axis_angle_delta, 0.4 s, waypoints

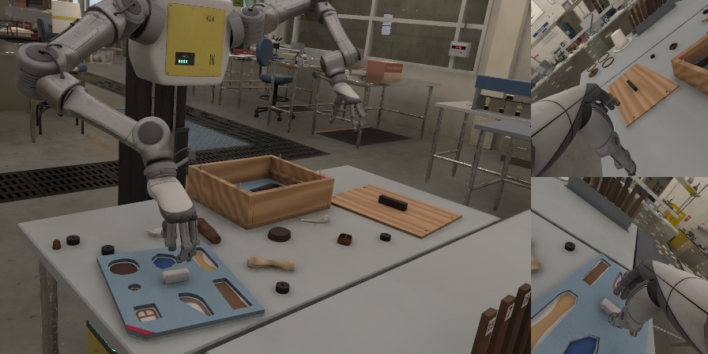R 711 -414 78, -1 1 -100, 99 -13 -1, 34, tips 14 25 134, 26 75 135, 7 75 135, -11 43 71. L 378 483 214, 0 0 -100, -100 0 0, 104, tips 9 10 133, 25 -112 135, 6 -113 135, -11 -113 131. Base. Camera 1464 -913 529, -69 66 -30, 66 74 10

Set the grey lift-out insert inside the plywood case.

right position: 0.8 -1.0 -2.5; rotation: -0.15 -0.04 -0.99 6.2; gripper: 3.4; thumb: 0.0 0.0 -0.1; index: 0.0 0.1 0.0; middle: 0.0 0.1 0.0; ring: 0.0 0.0 0.0
left position: 0.0 0.0 0.0; rotation: -0.64 -0.76 -0.03 0.1
base: 0.0 0.0 0.0
